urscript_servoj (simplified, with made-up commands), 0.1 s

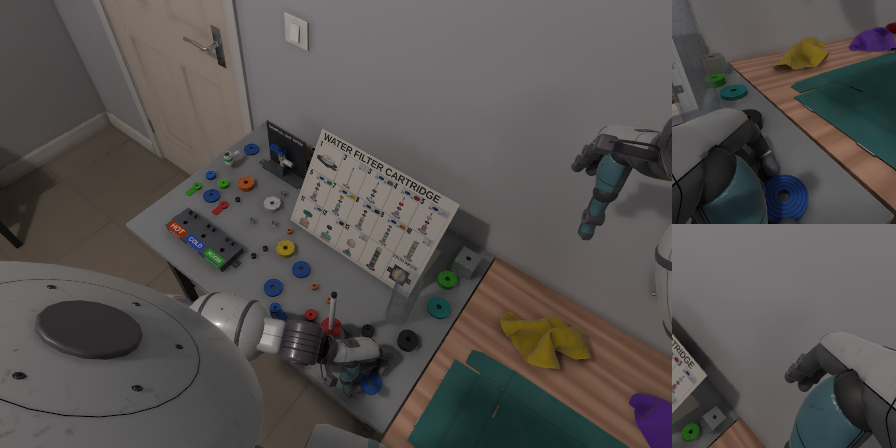R joints 85 66 -22 112 73 -105 30, 616 -437 566, 0 0 -100, 100 0 0, 119, tips 21 -14 152, 30 130 154, 6 130 155. L joints 56 28 -82 119 23 -53 64, 392 -202 2, -27 -38 -88, -82 58 0, 32, tips 24 -22 135, 24 -94 137, 9 -55 93. Torso joints 501. Base. Camera 69 -169 1063, 57 15 -81, 31 -95 4
right: servoj([1.4781, 1.1534, -0.3785, 1.9583, 1.2699, -1.8304, 0.5219])
right: rq_move(0)
right: set_thumb([0.021, -0.014, 0.152])
right: set_index([0.030, 0.130, 0.154])
right: set_middle([0.006, 0.130, 0.155])
left: servoj([0.9698, 0.4872, -1.4328, 2.0827, 0.4000, -0.9193, 1.1244])
left: rq_move(187)
left: set_thumb([0.024, -0.022, 0.135])
left: set_index([0.024, -0.094, 0.137])
left: set_middle([0.009, -0.055, 0.093])
set_torso([0.501])
set_base([0.000, 0.000, 0.0000])

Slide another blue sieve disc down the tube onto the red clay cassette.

left: servoj([0.9671, 0.4843, -1.4328, 2.0812, 0.3947, -0.9197, 1.1255])
left: rq_move(203)
left: set_thumb([0.025, -0.027, 0.134])
left: set_index([0.025, -0.088, 0.135])
set_base([0.000, 0.000, 0.0003])
